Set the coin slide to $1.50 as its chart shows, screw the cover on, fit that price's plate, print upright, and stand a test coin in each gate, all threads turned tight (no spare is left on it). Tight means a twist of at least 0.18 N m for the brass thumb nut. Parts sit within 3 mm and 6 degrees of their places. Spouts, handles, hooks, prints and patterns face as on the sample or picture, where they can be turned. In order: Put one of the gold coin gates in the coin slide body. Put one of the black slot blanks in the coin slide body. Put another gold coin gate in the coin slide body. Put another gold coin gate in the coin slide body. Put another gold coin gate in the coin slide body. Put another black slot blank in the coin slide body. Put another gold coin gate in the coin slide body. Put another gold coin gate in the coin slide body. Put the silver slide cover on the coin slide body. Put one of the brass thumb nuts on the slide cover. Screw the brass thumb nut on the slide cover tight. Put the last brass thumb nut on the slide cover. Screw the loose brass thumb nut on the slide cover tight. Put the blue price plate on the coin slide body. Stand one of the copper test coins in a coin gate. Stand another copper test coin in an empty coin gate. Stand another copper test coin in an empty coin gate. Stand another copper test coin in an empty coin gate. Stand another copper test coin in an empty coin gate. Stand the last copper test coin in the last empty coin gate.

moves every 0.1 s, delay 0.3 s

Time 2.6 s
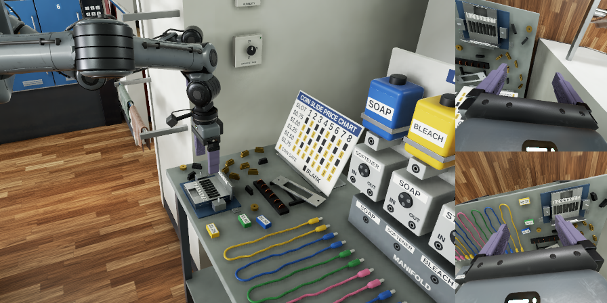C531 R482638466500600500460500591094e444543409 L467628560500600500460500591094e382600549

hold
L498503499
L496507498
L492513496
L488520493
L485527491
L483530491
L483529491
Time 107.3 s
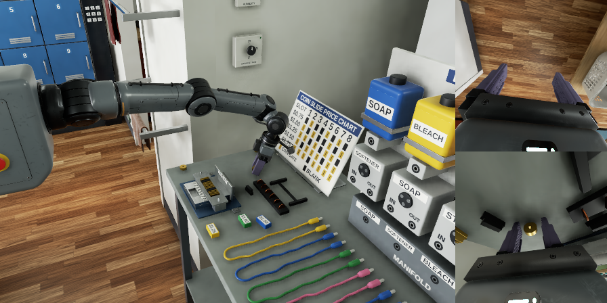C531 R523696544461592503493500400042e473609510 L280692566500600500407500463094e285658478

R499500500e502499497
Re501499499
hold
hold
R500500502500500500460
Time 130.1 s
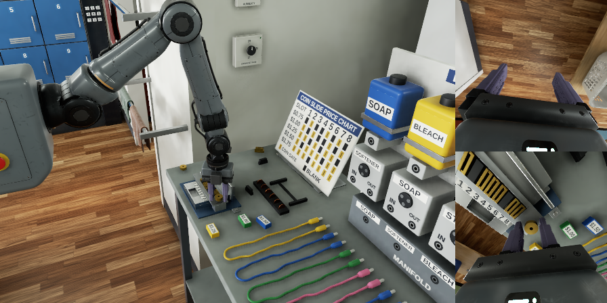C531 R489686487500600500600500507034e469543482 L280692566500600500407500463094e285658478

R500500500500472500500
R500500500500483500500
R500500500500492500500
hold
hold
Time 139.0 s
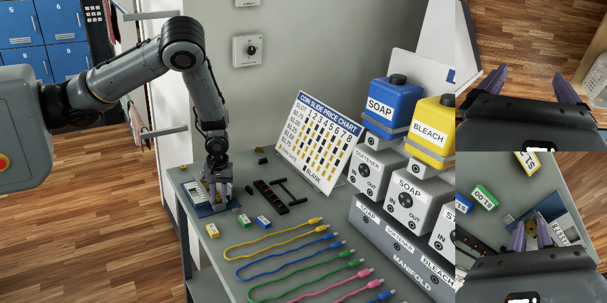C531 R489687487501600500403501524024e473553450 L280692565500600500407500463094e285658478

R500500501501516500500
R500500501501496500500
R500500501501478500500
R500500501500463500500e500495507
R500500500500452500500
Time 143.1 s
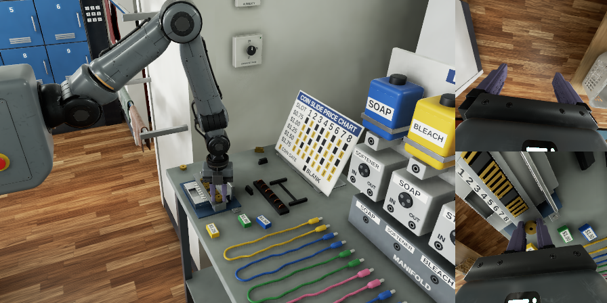C531 R489687487501600500595499469024e469544479 L280692566500600500407500463094e285658478

R499500500501553500500
R499500500501553500500
R499500500500553500500
R499500500501554500500
R499500500501554500500
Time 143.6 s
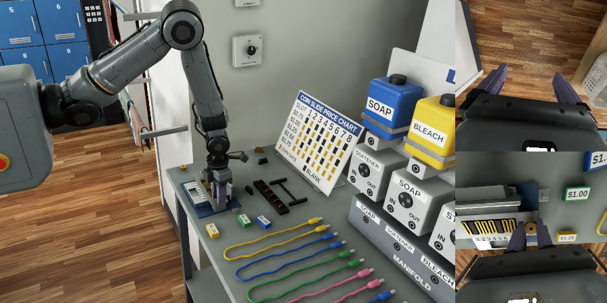C531 R489687487501600500533500406024e471545470 L280692566500600500407500463094e285658478

R499500501501553500500e503506481
R499500501501553500500
R499500501501553500500
R499500501501553500500
R499500501501553500500
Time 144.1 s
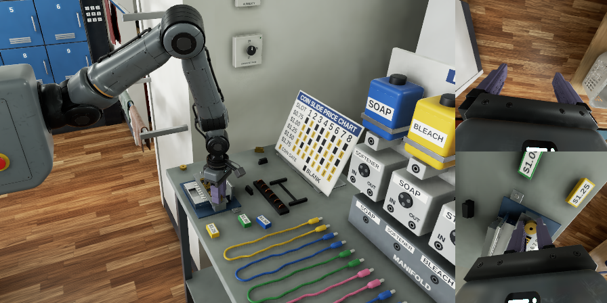C531 R489687487501600500436500423024e473548461 L280692566500600500407500463094e285658478

R499500501501553500500e501509480
R500500501501553500500
R500500501501552499500
R500500501501547499500
R500500501501540499510
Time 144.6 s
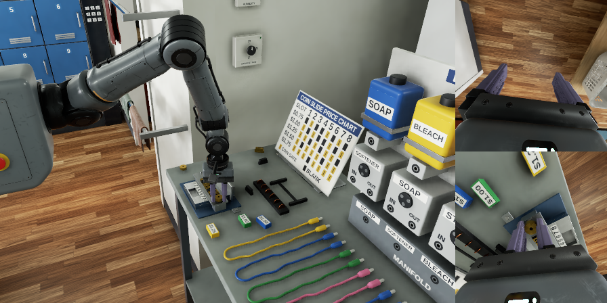C531 R489687487500600499401500514024e473552452 L280692565500600500407500463094e285658478

R500500501501529500500
R500500501501516500500
R500500501501496500500
R500500500500478500500
R500500500500463500500
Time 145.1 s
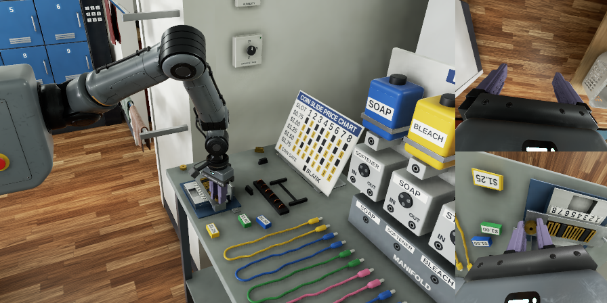C531 R489687487500600500430500571034e474555447 L280692566500600500407500463094e285658478

R500500500500452500500e499493511
R500500500500448499500
R500500500500448499500
R500500500500447500500
R500500500499447500500
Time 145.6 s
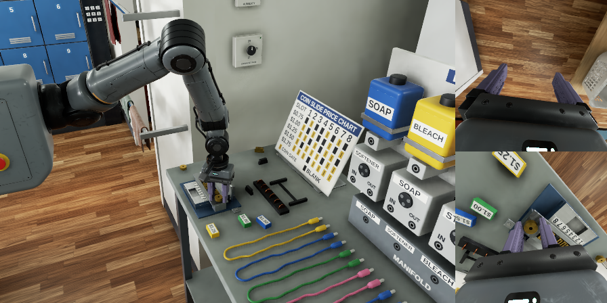C531 R489687487500600501400500507034e473552452 L280692566500600500407500463094e285658478

R501499500499447500500
R500500500500447500500
R500500500500448500500e499495512
R500500500500448500500
R500500500500447500500
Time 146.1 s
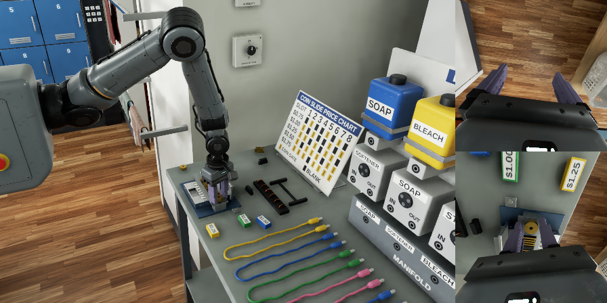C531 R489687487500600500442500418034e472547462 L280692566500600500407500463094e285658478

R500500500500447500500
R500500500500447500500
R500500500500447500500
R500500500500448500500
R500500500500448500500e497498513
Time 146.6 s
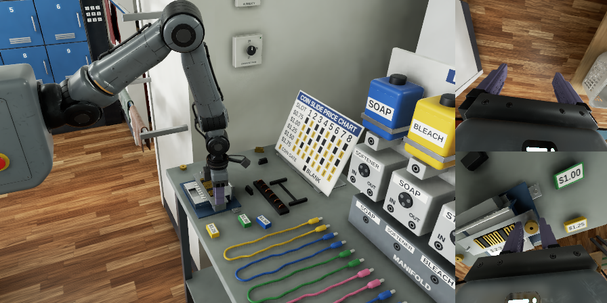C531 R489687487500600500539500408034e471545471 L280692566500600500407500463094e285658478

R500500500500447500500
R500500500500447500500
R500500500500447500500
R500500500500447500500
R500500500500447499500e498500512
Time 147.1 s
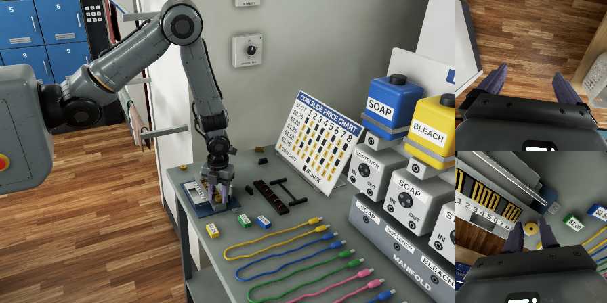C531 R489687487500600500599500484034e469544480 L280692566500600500407500463094e285658478

R500500500500448500500
R500500500500448500500
R500500500500448500500
R500500500500453500500
R500500500500460500466
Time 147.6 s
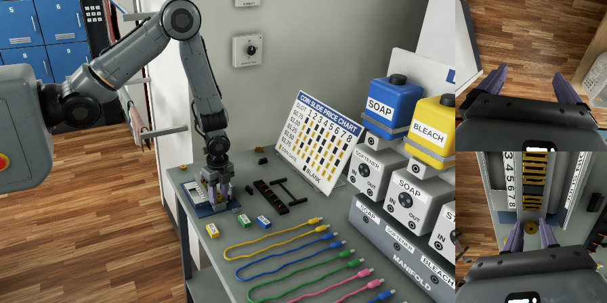C531 R489687487501600500558499582034e468544488 L280692566500600500407500463094e285658478

R500500500499472500500
R500500500500483500500
R500500500500492500500
hold
hold
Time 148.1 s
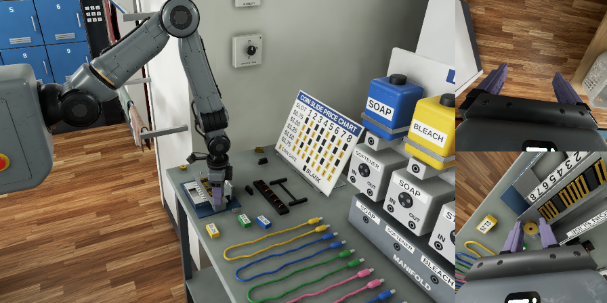C531 R489687487500600500506500600027e466545494 L280692566500600500407500463094e285658478

R500500500500500500500
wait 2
R500500500500510500500
R500500500500521500500e502498491
R500500500500532500500
R500500500500540500500
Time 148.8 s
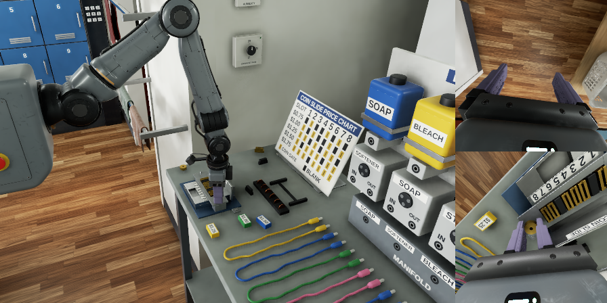C531 R489687487500600500515500599024e466545493 L280692566500600500407500463094e285658478

R500500500500544500500
R500500500500545500500
R500500500500545500500
R500500500500545500500
R500500500500544500500e503500484
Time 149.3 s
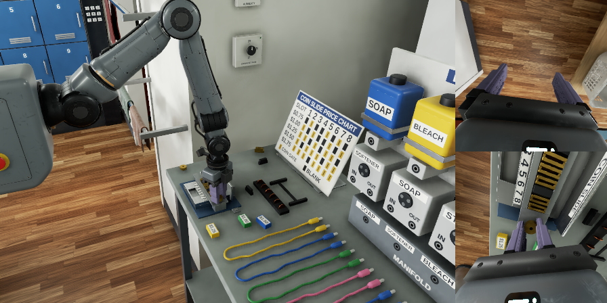C531 R489687487501600500575500566024e468544487 L280692566500600500407500463094e285658478

R500500500500544500500
R500500500501545500500
R500500500501545500500
R500500500500545500500
R499500500501545500500
